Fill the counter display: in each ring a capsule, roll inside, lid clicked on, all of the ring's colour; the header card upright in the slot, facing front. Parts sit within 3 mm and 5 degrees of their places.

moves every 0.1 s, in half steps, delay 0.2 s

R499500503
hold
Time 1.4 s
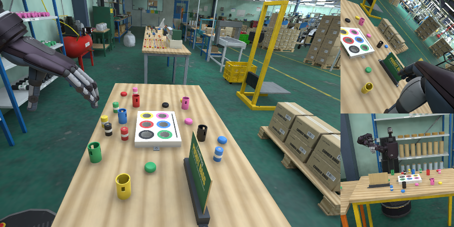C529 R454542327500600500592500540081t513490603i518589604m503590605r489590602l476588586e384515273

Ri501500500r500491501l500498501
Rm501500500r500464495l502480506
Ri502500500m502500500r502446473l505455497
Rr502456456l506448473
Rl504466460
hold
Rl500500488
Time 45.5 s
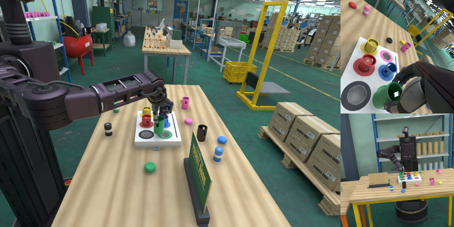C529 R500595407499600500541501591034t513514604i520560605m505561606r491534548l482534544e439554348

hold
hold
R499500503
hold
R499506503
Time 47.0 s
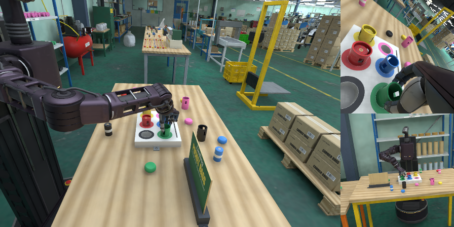C529 R502606409500600500541500591034t513514604i520560605m505560606r492535547l482535543e440559350

R499502503t500509499i499496500m500496499
Rt499500500i500499500m500499500
Rt500498500i500502500m500502500
R499498503t500496500i500504500m500504500
R494474505t500495500i500508500m500510500r500500501l500500501
R483448515i500507500m500508500l500499503
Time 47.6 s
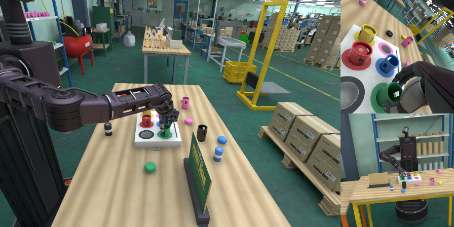C529 R502606409500600500541500591039t513511605i520562605m505562606r492535547l482535543e440559350

R454456538t500499500m500504500r500499505
R427480561t500501500r500499504l501499504
R415496573l500500503
R413498577r500500502e501480502
R413498577e504478509
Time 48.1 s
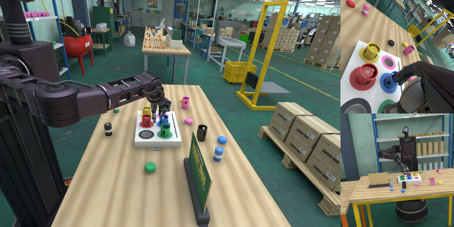C529 R490599420500600499541500591048t512509605i520569605m505569606r492534552l482534547e439554348

R413498577r500500502l500500501e509478518
R410502576e513484527
R412502575r500500502e515484533
R413504574
R413504577
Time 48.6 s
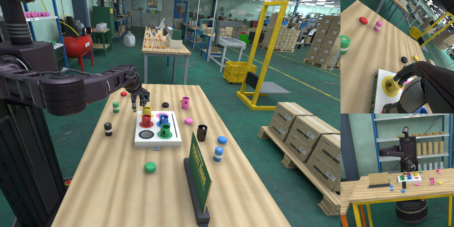C529 R467599439500600499541500591048t512509605i520569605m505569606r492534554l481534549e442549353

R413506577
R413506577
R413512574
R420516569
R448512545
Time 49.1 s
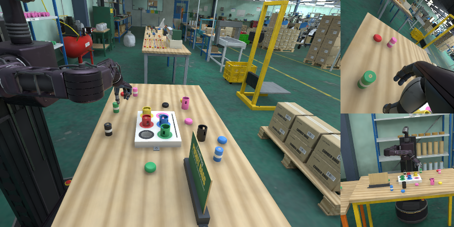C529 R444601458500600499541500591048t512509605i520569605m505569606r492534555l481534549e447549371

hold
hold
hold
hold
hold
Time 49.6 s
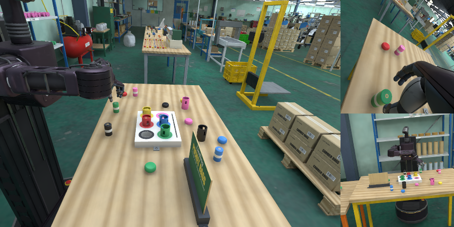C529 R438602464500600500541500591048t512509605i520569605m505569606r492534555l481534549e448551378

hold
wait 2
R498518501t500505500i500495500m500494499l501499501
R498536501
R498538501t500505500i500495500m500494500
R499528503t500504500i500495500m500495500
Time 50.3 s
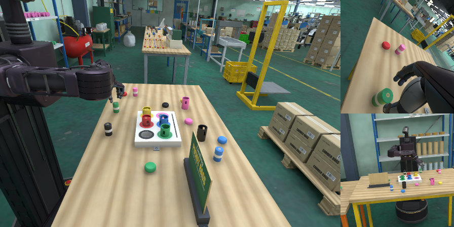C529 R438606464500600500541500591041t512512605i520566605m505565605r492534555l482533550e449554378

R498516501t500504500i500495500m500495500
Rt500504500i500495500m500495500
R498500501t500505500i500495500m500495500
Rt500505500i500495500m500495500
Rt500505500i500495500m500495500
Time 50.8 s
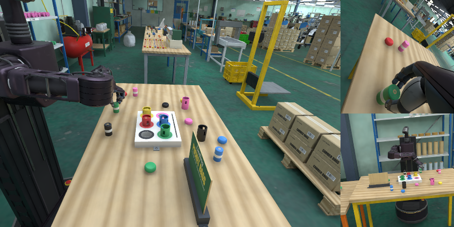C529 R438610464500600500541500591028t513518605i520558605m505558605r492534555l482533550e449557378

R502496499t500502500i500499500m500499500
R511474490t501508498i499497499m500497498r500500499
R527450478t501514496i499495498m500495497r500500497l500500498e495452467
R549448459t501517495i499493498m500493497e490448445
R569456441t501515496l501500498
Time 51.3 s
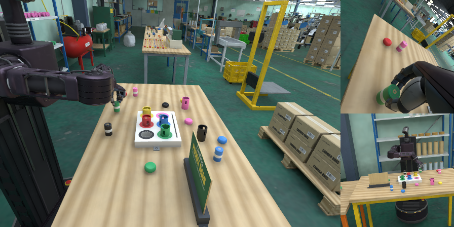C529 R441605462500600500541500591024t513520605i520557605m505556605r492534554l482533549e448552375

R578462432t501515496i499491498m500492497r500500498l501501498
R582462430r500500498
R580462431r500500498l500500498
R580464431
R581466433r500500498l500500498
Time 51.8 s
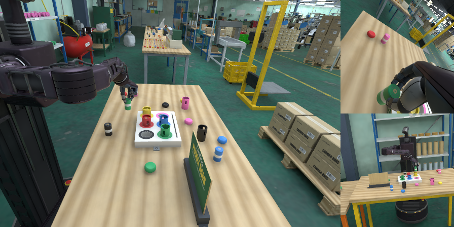C529 R461594444500600500541500591023t513520604i520556605m505556605r492534551l483534546e443545357

R581470433
R582480430
R584490429r500501498l500501499
R584496429e495512489
R584498429e499508498
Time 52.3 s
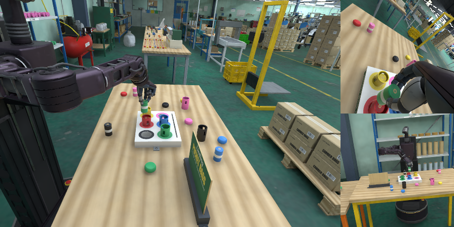C529 R483588425499600500541500591023t513520604i520556605m505556605r492534549l482534544e439547348

R583506432499500498500
R573514439
R544512462
R515506486r499501499l500501499
hold
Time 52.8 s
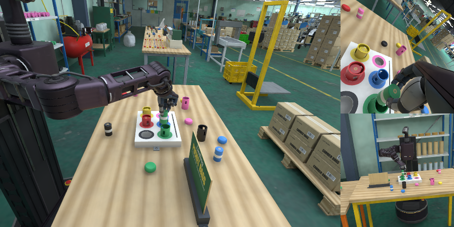C529 R502590409499600500541500591023t512520604i520556605m505556605r492535548l482535544e440551350

hold
hold
hold
R499496503
hold
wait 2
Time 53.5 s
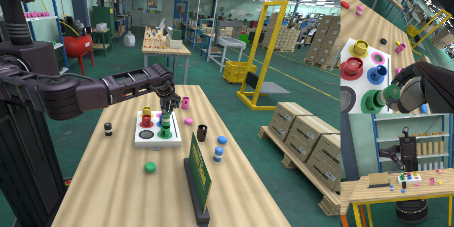C529 R502590408500600500541500591023t512520604i520556605m505556605r491536547l482536543e440551350

R496506502
R495516503
R495524503
R496530502
R498544501
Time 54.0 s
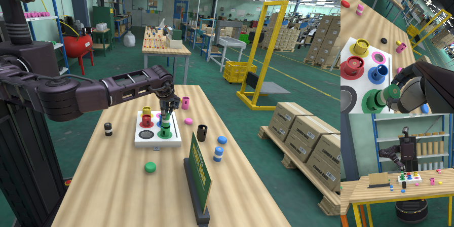C529 R502593409500600500541500591023t512520604i520556605m505556605r491536547l482536543e440553350

R499554503t503515497m500492498
R499538503
R497514504
R496500502
Rt501516496
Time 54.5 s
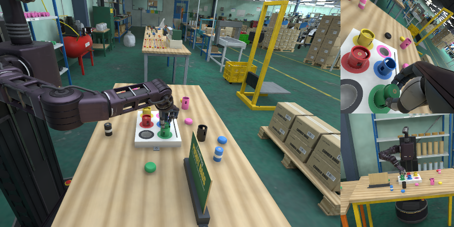C529 R502602409500600500541500591023t514520605i520556605m505555605r491536547l482536543e440558350

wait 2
Rt500508498i499496499m500497499
R499500503t501500500i500499500m500499500
Rt500498500i500502500m500502500
R497498499t500496500i500505500m500505500
R495476485t500491500i500511500m500513500r500500501l500500501
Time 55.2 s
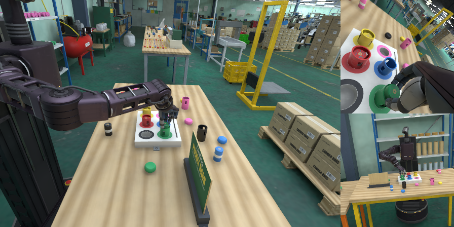C529 R502602409500600500541500591025t514518605i520556606m505555605r491536547l482536543e440558350

R490456465t499486499i500516499m500521499r501497503l501498504e486474471
R482470438t499489500i500513500m500514500r500498505l500499503e471482454
R474502417t499494500r500499503l501498504e458502440
R472526409t499499500i499502500m500500501r500500502l500500503e456518441
R476534412m500499500r500501503l500500501e458522449
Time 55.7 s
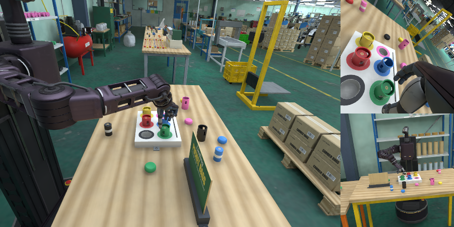C529 R499597399500600500541500591057t513505605i520573605m505575605r492533551l482534546e434555341

R475538414r500501503l500500501e458522454
R475538414l500500501e461518459
R475540414r500500502
R478536422
R486524451
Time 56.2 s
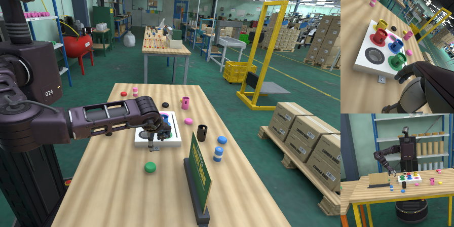C529 R493607375500600500541500591056t512505605i520574605m505574605r492535554l482534549e423561328

Rl501500501
R498500501
hold
R499502503t500504500i500495500m500495500l500499501
R499516503
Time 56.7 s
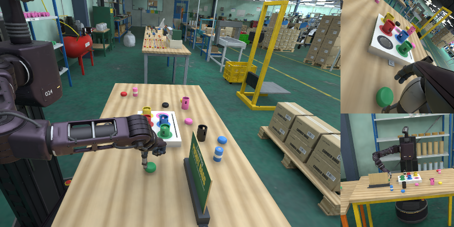C529 R491611366500600500541500591056t512505605i520574605m505574605r492534555l482534550e420562326

R499532503t500504500i500495500m500495500
R499534503t500504500i500495500m500495500
R499528503t500504500i500495500m500495500
R499514503t500504500i500495500m500495500
Rt500504500i500495500m500495500
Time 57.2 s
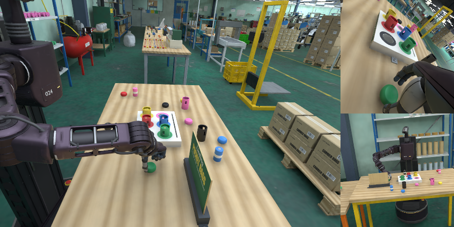C529 R491617366500600500541500591045t513510605i519567605m505567605r492534555l482533550e421566327

Rt500504500i500495500m500495500
Rt500504500i500495500m500495500
Rt500501500i501500500m500499500
Rt501507499i500498500m500498499l500500499
Rt501513498i499496499m500495498r500500497l501500498
R497494504t501516497i499493499m500493498
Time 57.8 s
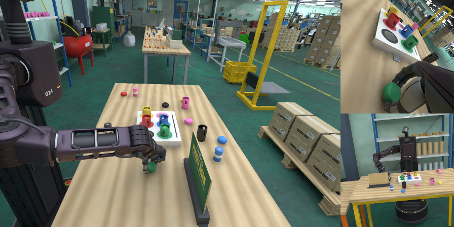C529 R491618366500600500541500591037t512512605i520562606m505561606r492534555l482533550e421566327

R501474515i499492498l501500498
R506450532t501516497i499491498m500491497r500500498l501500498
R515442559r500500498e526470518
R519446582r500500498l500500498e536470529
R521450592m499492498r500500498l500500498e543474539
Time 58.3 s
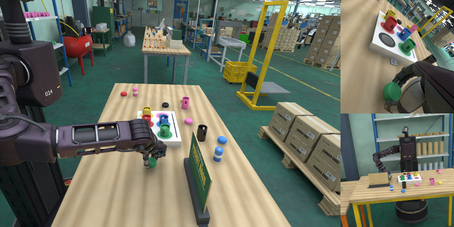C529 R492612371500600500541500591034t513515604i520561605m506561605r492534552l483533547e423562329

R523450595e540474543
R522450594r500500498l500500498
R522454594
R522472594
R521494587r500501499l500501499
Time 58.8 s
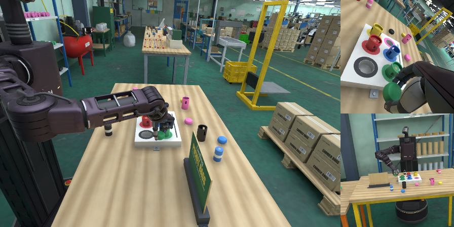C529 R498599394500600500541500591034t513515604i520561605m505560605r492534549l482533545e435555341

R512502558
hold
hold
R497500499r500501499l500501499
hold
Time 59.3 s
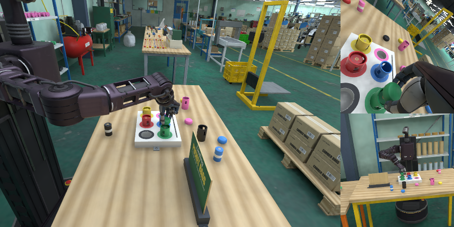C529 R502597409500600500541500591034t513515604i520561605m505560605r492535548l482534544e440555350

hold
R499510503t501525493i499487497m500488496
R500520500t503534488i498482495m500483493
R500522500
R499520503t503534488i498482495m500482493e501506502
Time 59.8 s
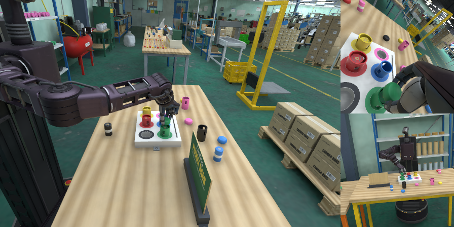C529 R502599409500600500541500591033t512515604i520561605m505560605r492536547l482535543e440557350

R497522504e500504500
R497524504
R496526502
R498530501
R500530500
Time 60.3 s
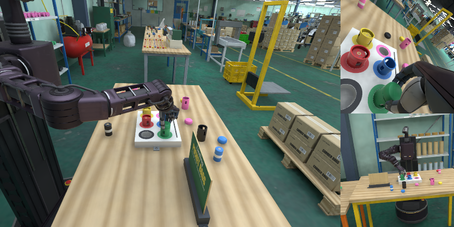C529 R502603409501600500542499591032t512515604i520560605m506560605r492536547l482535543e440558350

R500524500
R498508501
R498490501
R498488501
R498490501
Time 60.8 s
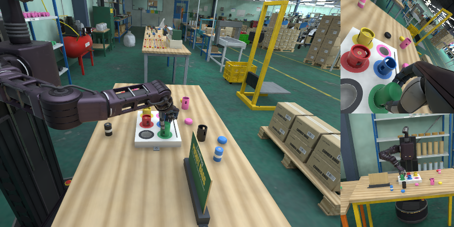C529 R502603409500600500541500591032t511515604i520560605m506560605r492536547l482535543e440557350

hold
hold
R499498503
hold
hold
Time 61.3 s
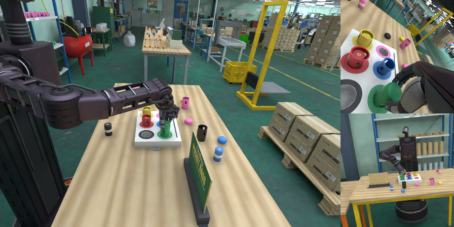C529 R502601408500600500541500591033t511515604i520560605m506560605r492536547l482535543e440557350

R497506504t503527493i498487497m499487496
R497512504t501510499i499496499m500495499
R498510501t500499500i500501500m500501500
R498504501t500497500i500503500m500503500
Rt500496500i500505500m500505500
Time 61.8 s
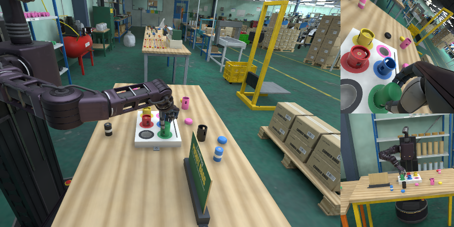C529 R502602409500600500541500591034t511514605i520560605m506560605r492536547l482535543e440558350

R498496501t501491500i500512500m500512500r500500503l500500502
R499460503t501493500i500509500m500510500r500499503l500499502
R497428504t501497500m500506500r500499506l500498505
R497442504i500501500l500499503
hold
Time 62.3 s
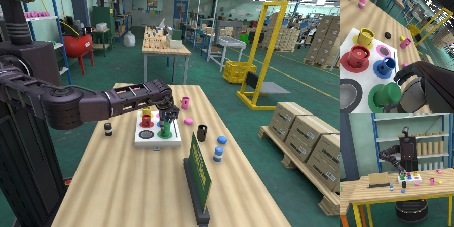C529 R503598408500600500541500591054t512505605i520571605m506572605r492535550l482534544e440554350

R498498501r500499503l501500503
hold
Rt500501500 B500500501
B505502509
B512507525
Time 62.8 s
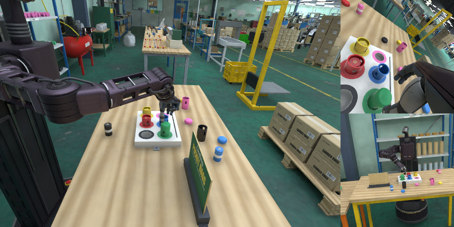C529 R502593409500600500541500591053t512506605i520572605m506572605r492533555l482533549e440553350

B521512542
B527517556
B532519564
B533520566
R498498501 B531519563
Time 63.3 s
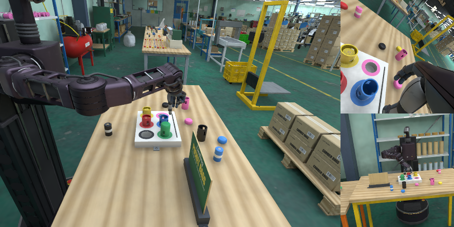C529 R513593434500600500529500596053t512507605i520572605m506572605r492533556l482533550e463553371

B526517555
B520512542
B513507525
hold
hold
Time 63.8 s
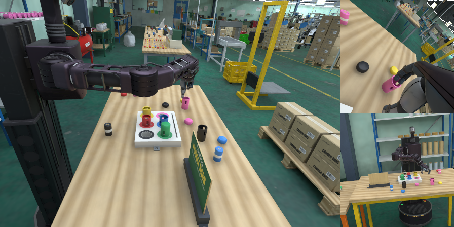C529 R523593473500600500509500600053t512507605i520572605m506572605r492533556l482533550e484553397

hold
hold
hold
hold
hold
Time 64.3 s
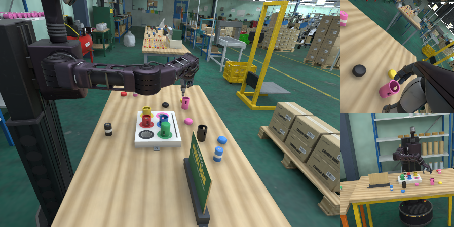C529 R523593474500600500509500600053t512507605i520572605m506572605r492533556l482533550e484553398

hold
R502508532500512500500t500498500i500502500m500501500
R508518563500524500500
R510522582500532500500
R512522585500534500500
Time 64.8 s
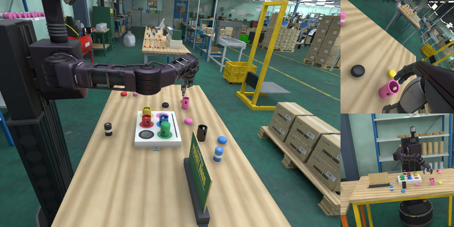C529 R524594478500600500514500599054t512506605i520573605m506572605r492533556l482533550e485554403

R513526589499536498500
R512534590501536497500
R508554574501528497500e490516578
R507570552502520499500
R504548527500512500500
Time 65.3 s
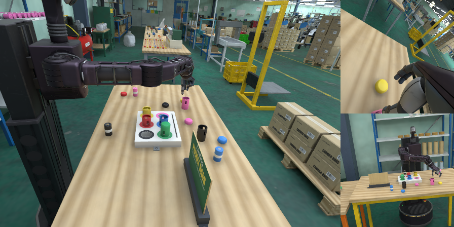C529 R528602500500600500543500590056t512505605i520574605m506573605r492533556l482533550e484556424

R500518509
hold
R497500499
R498504501t500505500i500495500m500495500
R499520503
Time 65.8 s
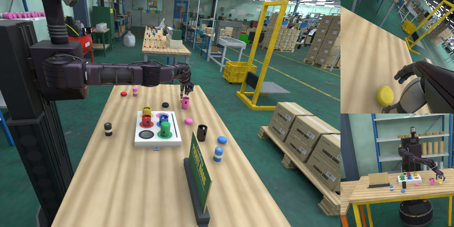C529 R529610505500600500549500587056t512505605i520574605m506573605r492533556l482533550e483559429

R500534504501500497500i500495500m500495500
R499536503t500504500i500495500m500495500
R498528501t500504500i500495500m500495500
R498514501t500504500i500495500m500495500
Rt500504500i500495500m500495500
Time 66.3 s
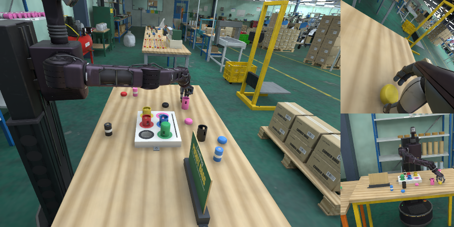C529 R529617505501600500549500587043t512511605i520567605m506566605r492533556l482533550e482563429

Rt500504500i500495500m500495500
Rt500499500i500495500m500497500
Rt501504499i500499499m500498499
Rt501510498i499497499m499496498r500501498l500500499
Rt501517497i499495499m499495498r500500497l500500498
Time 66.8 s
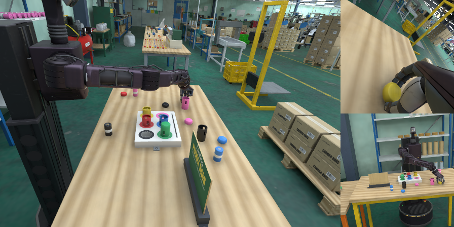C529 R529618505501600500549499587037t512512605i520561605m506561606r492533556l482533550e482564430

R496496500i499493499m500494498
R484474494500496500500t501515498i499492499m500492498r500500498l501500498
R469454486500492500500r500500498l501500498
R446452470500488500500t501515497r500500498
R423464455500482500500r499500498l500500498e514460414
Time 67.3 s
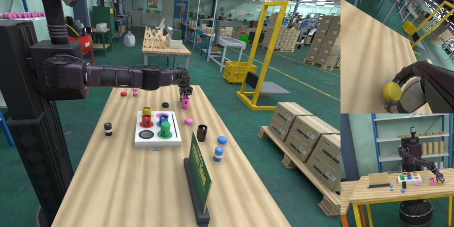C529 R526614504501600500547499588034t513515604i520561605m505561605r492534552l483533547e483560425

R413472442498478501500e508462410
R412474436498476501500r500500498l500500498e503472412
R417476433499476503500e496480413
R420474429499476503500e491480416
R426474424499476503500t500515497r500501498l500501499e486484414
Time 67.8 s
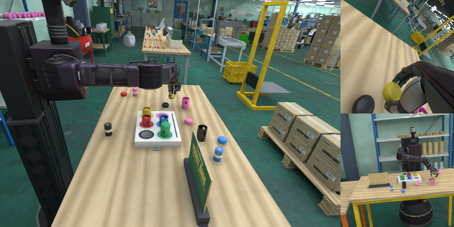C529 R506606489501600500530499595034t513515604i520561605m505561605r492533549l482533545e485552402

R432474422498476501500e480488412
R436474417500476500500e474490413
R442476415498476501500e468492409
R448474409499476503500e461498408
R453476410499476503500r499501499l500501499e454498413
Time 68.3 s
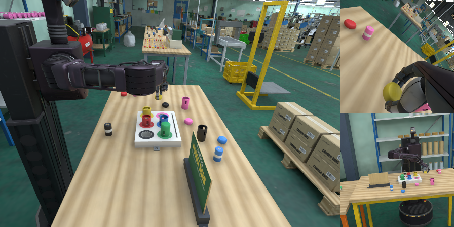C529 R489599468501600500509499600034t512515604i520561605m505561605r492534548l482534544e479548379

R459492404498476501500
R465506408498478501500
R480508443498486501500
R491504480
hold
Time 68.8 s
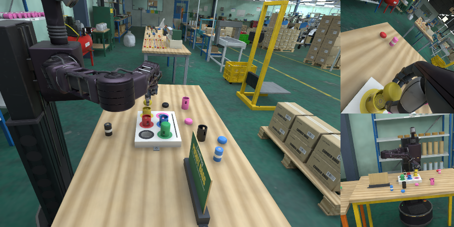C529 R479597446501600501491500600034t512515604i520561605m505561605r491535547l482535543e467551359

hold
hold
hold
R500500500
R500500500
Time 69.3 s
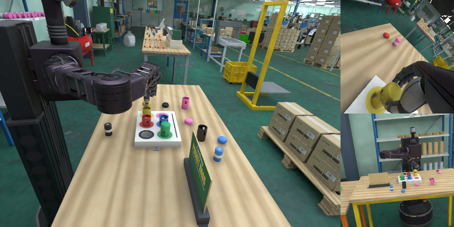C529 R479598445501600500490500600034t512515604i520561605m505561605r491535547l482535543e467551359

R500500500
hold
hold
R497508504t501519496i499490498m500491497r500501500e502496499
R497518504t502529491i499485496m500486495l500500501
R497522504t503533489i498483495m500484494
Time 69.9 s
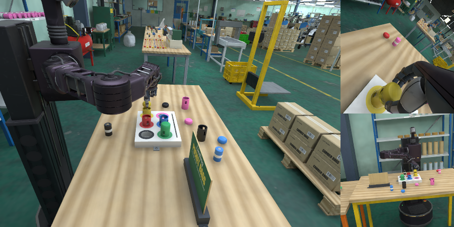C529 R479598445501600500490500600034t512515604i520561605m505561605r491535547l482535543e467551359

R499520503t503534488i498482495m499482494
R499520503
R498522501t504534488l500500499
R498524501500500500500
R500530500
